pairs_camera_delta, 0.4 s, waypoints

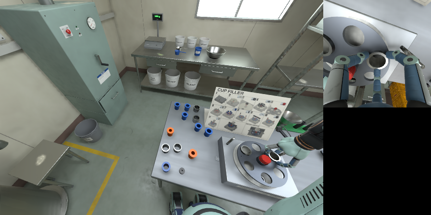R 579 248 553, 0 67 75, 89 34 -30, 46, tips 0 -30 146, 27 16 147, -28 16 147. Base. Camera 706, 0 -66 -75

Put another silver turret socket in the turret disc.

position x=-4 y=-14 z=-11 rotation rx=-0.5 ry=-0.8 rz=-0.9 grip=+26 thumb thumb_x=+0 thumb_y=-14 thumb_z=+0 index index_x=+12 index_y=+7 index_z=+0 middle middle_x=-11 middle_y=+6 middle_z=+0 | base forward=+0 left=+0 turn_left=+0.0
